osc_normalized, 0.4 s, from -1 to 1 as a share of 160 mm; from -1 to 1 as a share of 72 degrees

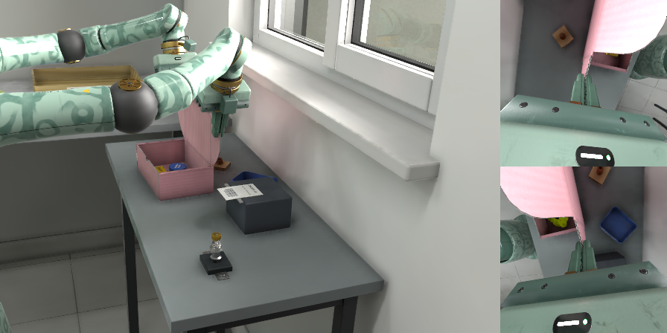R 663 -29 934, -1 31 -95, 100 6 1, 2. L 645 253 934, 3 -31 -95, -100 -6 -1, 2. Base. Camera 286 -1178 1345, 34 86 -38, 93 -36 4

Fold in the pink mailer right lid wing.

[-0.009, 0.000, 0.000, -0.001, 0.001, -0.035, 1.00, -0.008, -0.002, -0.006, 0.003, 0.002, 0.038, 1.00, 0.000, 0.000, 0.000]
